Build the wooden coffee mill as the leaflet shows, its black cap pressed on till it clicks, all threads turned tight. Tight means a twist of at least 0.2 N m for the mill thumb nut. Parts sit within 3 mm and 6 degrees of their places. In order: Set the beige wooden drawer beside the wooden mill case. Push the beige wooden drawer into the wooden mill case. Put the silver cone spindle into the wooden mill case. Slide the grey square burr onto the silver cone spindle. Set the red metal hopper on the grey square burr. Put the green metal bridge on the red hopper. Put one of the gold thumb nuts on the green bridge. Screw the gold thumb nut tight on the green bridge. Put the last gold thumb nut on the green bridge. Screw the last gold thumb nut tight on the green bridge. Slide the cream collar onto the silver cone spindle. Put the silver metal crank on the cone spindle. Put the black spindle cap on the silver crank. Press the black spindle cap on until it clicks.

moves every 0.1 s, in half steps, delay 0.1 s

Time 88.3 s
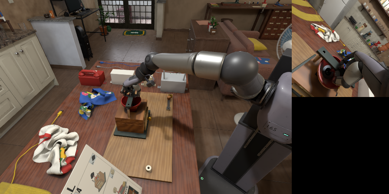C540 R480613383498600494401499512011t513523591i515553592m505538552r492536547e558551339

hold
hold
hold
hold
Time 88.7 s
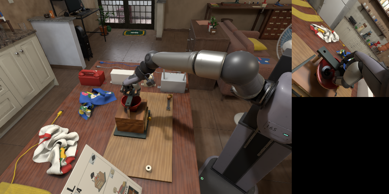C540 R480611383498600494401499512011t513523591i515553592m505538552r492536547e559551339

hold
Rt501502498
hold
hold
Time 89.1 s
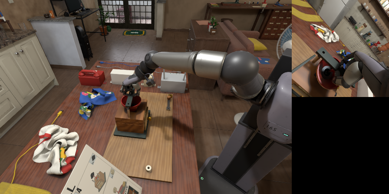C540 R480611383498600494401499512011t513523591i515553592m505538552r492536547e559551339

R502496499500502500500
R502498499500504500500
R502498499500504500500
R504498498500504500500
